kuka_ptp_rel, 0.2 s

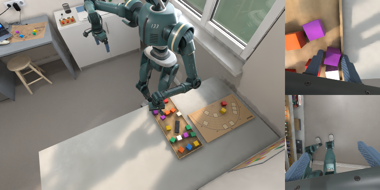R joints 103 62 -87 127 -76 98 -114, 348 -229 355, 0 0 -100, 0 -100 0, 110. L joints -2 31 -11 109 31 -99 72, 346 297 34, 0 0 -100, 79 -61 0, 42. Torso joints 484. Base. Camera 763 606 1050, -37 -40 -83, -70 72 -3

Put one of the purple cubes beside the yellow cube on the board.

L: PTP_REL {A1 -0.20, A2 -0.10, A3 -0.17, A4 -0.50, A5 -0.23, A6 0.67, A7 -0.15}
